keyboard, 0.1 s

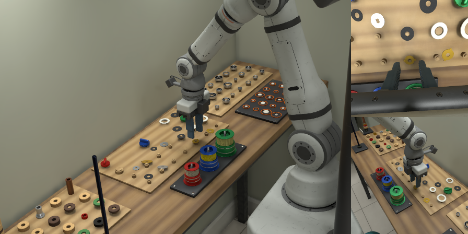R -5 939 1532, 0 100 0, 59 0 81, 34. Camera 994, -3 50 87, 100 7 0

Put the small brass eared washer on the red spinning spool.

> f4 q1
